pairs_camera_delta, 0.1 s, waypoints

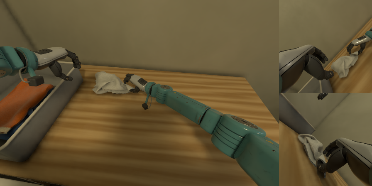R -58 -39 678, -50 18 85, -54 -83 -14, 40, tips 15 19 124, 21 74 125, 4 74 125. L -248 -80 458, 12 39 91, -30 89 -34, 40, tips 15 -19 124, 21 -74 125, 4 -75 125. Base. Head 6 46. Camera 495, 0 -70 -72

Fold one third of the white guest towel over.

R: position x=+2 y=-9 z=+1 rotation rx=+0.0 ry=+0.4 rz=+0.4 grip=-1 thumb thumb_x=+0 thumb_y=+0 thumb_z=+0 index index_x=+0 index_y=+0 index_z=+0 middle middle_x=+0 middle_y=+0 middle_z=+0 | L: position x=-1 y=+0 z=+0 rotation rx=-0.3 ry=-0.3 rz=-0.3 grip=-1 thumb thumb_x=+0 thumb_y=+0 thumb_z=+0 index index_x=+0 index_y=+0 index_z=+0 middle middle_x=+0 middle_y=+0 middle_z=+0 | base forward=+0 left=+0 turn_left=+0.0 | head pan=-0.9 tilt=-0.3
